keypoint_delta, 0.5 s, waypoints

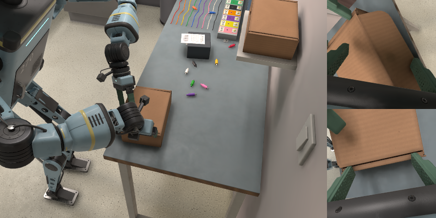R -81 876 661, 8 90 42, 98 0 -19, 101. L -137 877 784, 15 83 -54, -44 55 71, 110. Base. Camera 1760, 0 75 66, 100 0 0

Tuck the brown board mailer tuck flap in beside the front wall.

R500513503504502496496501498 L501518514522495472502467485 B500500500
